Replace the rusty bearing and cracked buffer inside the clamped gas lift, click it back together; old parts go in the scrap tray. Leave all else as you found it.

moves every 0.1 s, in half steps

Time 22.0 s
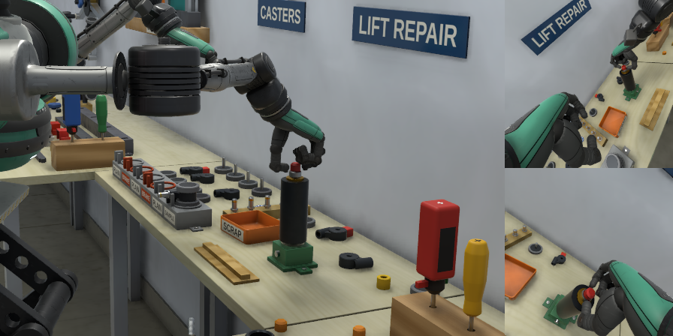C513 R523587615496599510591500542015t517526606i517568608m506544574r490540566l479539560e473533520 L474559665504599489400505508019t517477607i517429608m506457574r491460566l479461560e382560695

hold
Ri501495500
Rt500502500i501495500
Ri500495500
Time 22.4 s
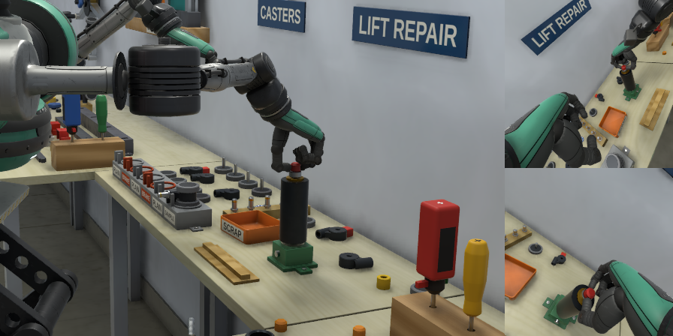C513 R523587615496599510591500542007t518531606i518562608m506544574r490540566l479539560e473533520 L474559665504599489400505508019t517477607i517429608m506457574r491460566l479461560e382560695

R498500501t500501500i500500499
R498500501t500501499i500496498
Rt501508495i502489494m500500497r500500497l500500498
Rt501515492i503483491l501500497
Rt502516491i504482489m500500497r500500497
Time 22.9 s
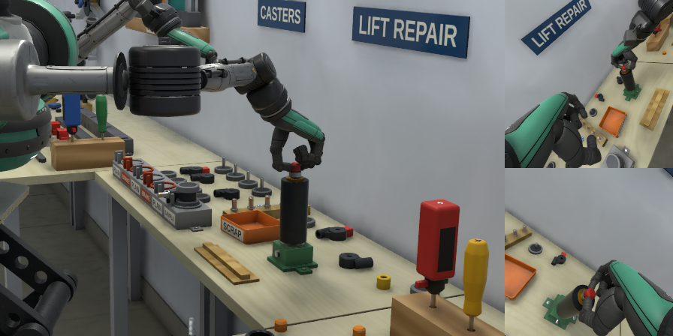C513 R523587615496599510591500542005t518532605i519561608m506544572r490540564l479539558e473533520 L474559665504599489400505508019t517477607i517429608m506457574r491460566l479461560e382560695

Rt502518491i503481489m500500497r500500497l501501497
Rm500500497r500500497
Rm500500497r500500497l500500498
Rm500500497r500500497l500500498
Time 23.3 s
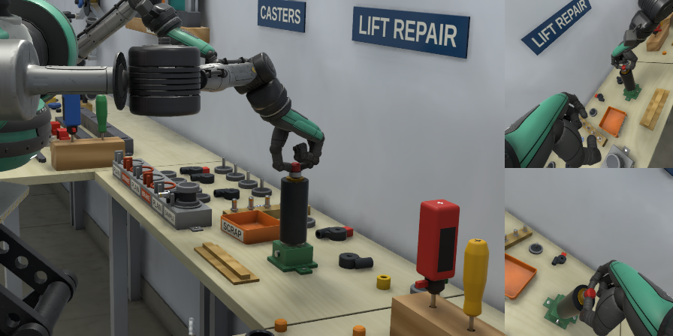C513 R522587615495599510591500542004t517533606i519560608m506544569r490540561l479540555e473533520 L474559665504599489400505508019t517477607i517429608m506457574r491460566l479461560e382560695

hold
Rm500500497r500501497l500501498
hold
R500496500m500500497l500501498
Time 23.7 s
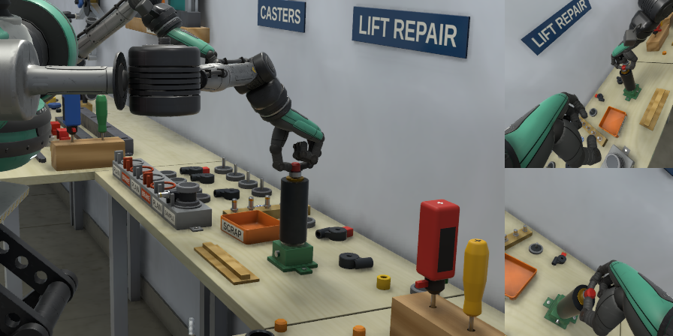C513 R522587615495599510591500542004t517533606i519560608m506544565r490541557l479541552e473533520 L474559665504599489400505508019t517477607i517429608m506457574r491460566l479461560e382560695

R500492500
R500488500i504481487m500501498r499501499l500501499
R500484500
R499484498
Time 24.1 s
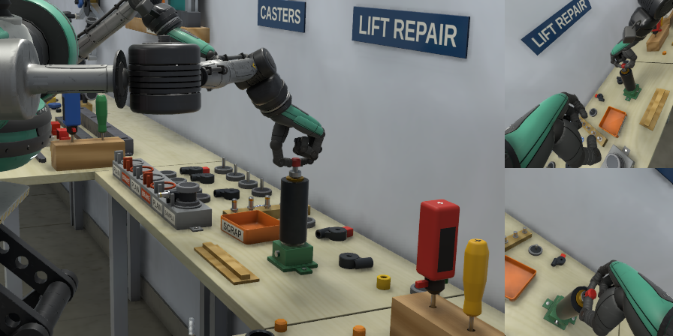C513 R523585615496599510591500542003t518533605i518559608m506545563r490541556l478542551e473533520 L474559665504599489400505508019t517477607i517429608m506457574r491460566l479461560e382560695

R499490498i504483489r500502499
R500492500
R500492500
R500488500
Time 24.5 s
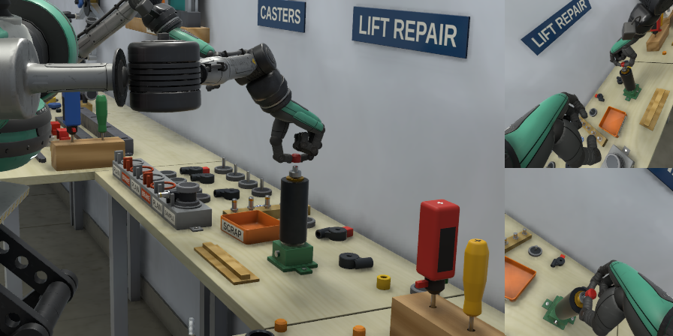C513 R523583615496599510591500542003t518534605i518559608m506545563r490543556l478542551e473532520 L474559665504599489400505508019t517477607i517429608m506457574r491460566l479461560e382560695

R499484498
R499486498
hold
hold
hold
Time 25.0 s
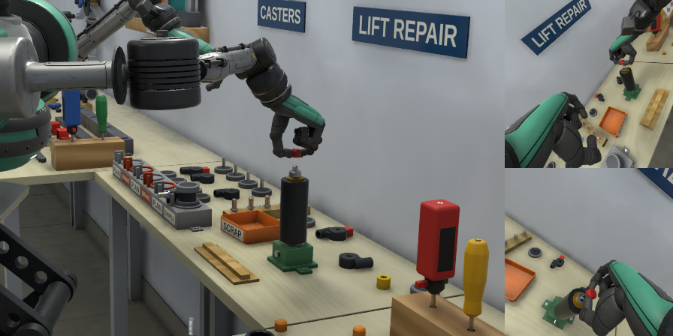C513 R522581615496599510591500542003t518534605i518559608m506545563r490543556l478542551e473531520 L474559665504599489400505508019t517477607i517429608m506457574r491460566l479461560e382560695

R500494500t501513494i503485491
R496488498t501511495i502487493
R479480491t501509496i502489494e500482486
R456480482t501507497i502490495e499478471
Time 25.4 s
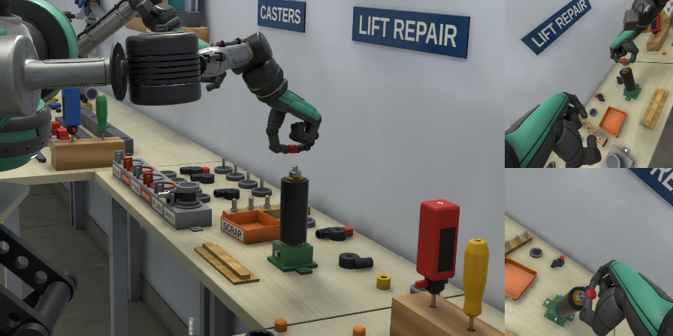C513 R519578614496599510591500542004t518533606i518560608m506545563r490543556l478542551e473529518 L474559665504599489400505508019t517477607i517429608m506457574r491460566l479461560e382560695

R430500474i502491495e499488457
R415526467t501506497e498502452
R416552468t500506497i502492495e498516460
R426570472t500505498i501492496e498526470
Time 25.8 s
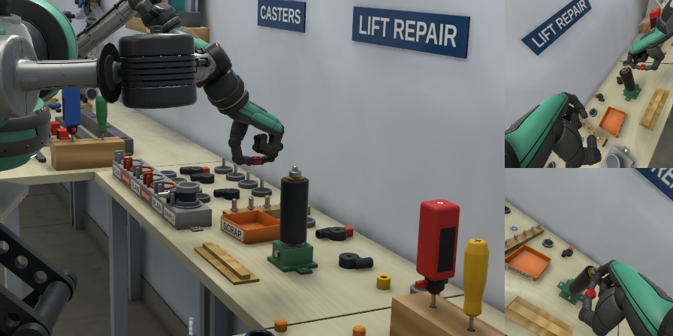C513 R503585608497599510591499542004t518533606i519560608m506545563r490543556l478542551e472529509 L474559665504599489400505508019t517477607i517429608m506457574r491460566l479461560e382560695

R443588479e499536481
R458596486e500544493
R474602491e500550500
R487604495501498502500e498552504
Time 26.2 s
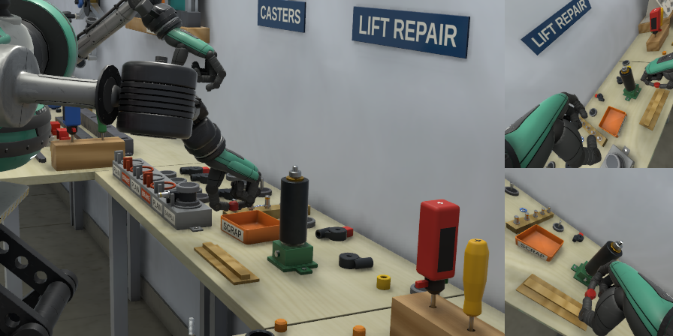C513 R495606605496599510591499542005t518533606i518560608m506545563r490543556l478542551e472538506 L474559665504599489400505508019t517477607i517429608m506457574r491460566l479461560e382560695

R493600497t500505498i502493496e496552508
R494590499e495548513
R498566501
R500542500i501493496
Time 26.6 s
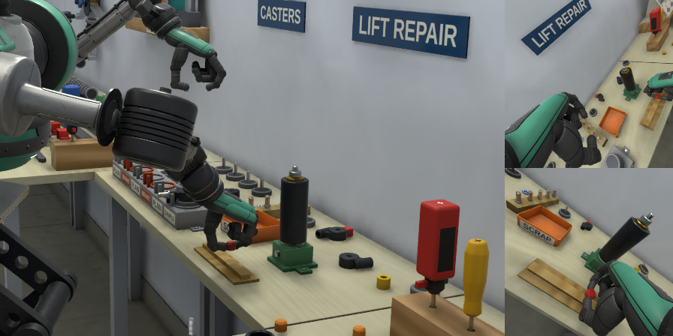C513 R494623605496599510591500542005t518532606i519560608m506545563r490543556l478542551e471548509 L474559665504599489400505508019t517477607i517429608m506457574r491460566l479461560e382560695

R499522498
hold
hold
hold
R503510500
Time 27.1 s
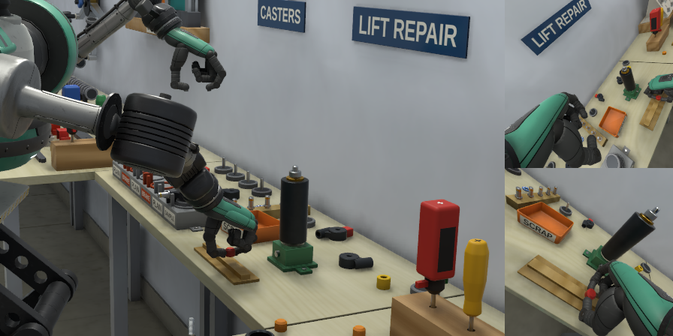C513 R494625605496599510591499542005t518532606i519560608m506545563r490543556l478542551e471550509 L474559665504599489400505508019t517477607i517429608m506457574r491460566l479461560e382560695

R504518502
R501514502
R500504500
hold
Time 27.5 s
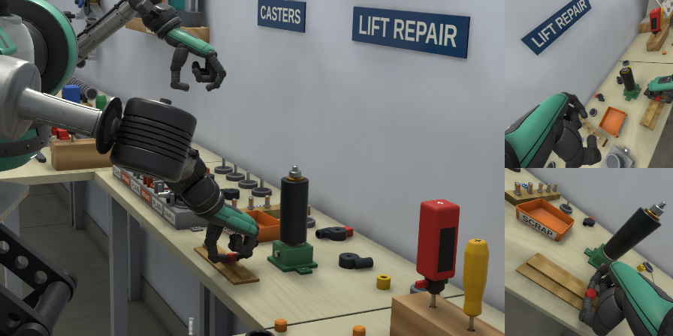C513 R495628605496599510591499542005t518532606i519560608m506545563r490543556l478542551e470551509 L474559665504599489400505508019t517477607i517429608m506457574r491460566l479461560e382560695

hold
R500502500t500502499i500496499
Rt501500500i500499500
Rt500499500i500501500
Rt500498500i500501499
